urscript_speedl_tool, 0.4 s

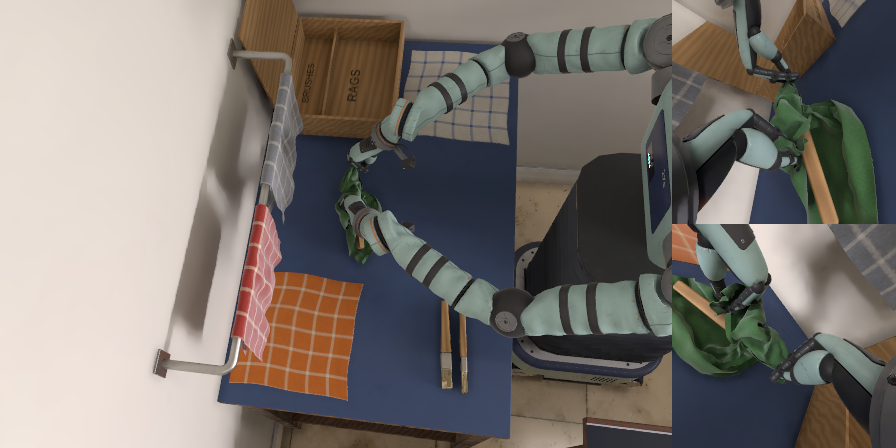R -52 1295 675, 0 100 0, -100 0 -5, 0, tips 10 47 102, 17 34 102, 0 48 108. L -88 1310 558, -28 96 5, 41 17 -90, 0, tips 11 -32 105, 19 -40 105, 2 -40 106. Base. Camera 1364, -8 92 38, 100 9 0

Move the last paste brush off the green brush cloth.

speedl(in_tool([0.000, 0.000, 0.000, 0.00, 0.00, 0.00]), a=5) # right
rq_move(255) # right
set_thumb([0.000, 0.000, 0.000]) # right
set_index([0.000, 0.000, 0.000]) # right
set_middle([0.000, 0.000, 0.000]) # right
speedl(in_tool([0.003, -0.017, 0.044, 0.00, 0.00, 0.00]), a=5) # left
rq_move(255) # left
set_thumb([0.000, 0.000, 0.000]) # left
set_index([0.000, 0.000, 0.000]) # left
set_middle([0.000, 0.000, 0.000]) # left
set_base([0.000, 0.000, 0.000])
